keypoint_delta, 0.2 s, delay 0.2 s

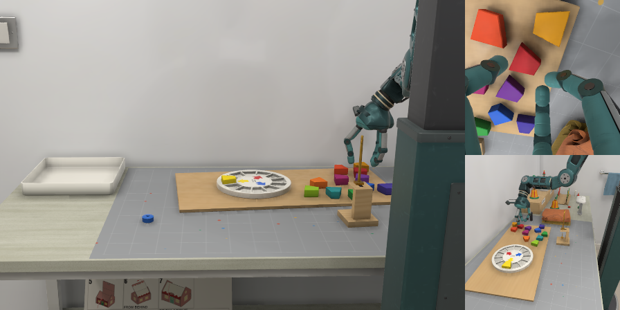R 387 439 1493, 0 100 0, 99 0 -16, 35, tips 0 -54 152, 10 6 152, -10 6 152. Base. Camera 497, 0 28 96, 100 -1 0

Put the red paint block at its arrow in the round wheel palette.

R502517502505500499496500501t500500499i500500500m500500500 B500500500
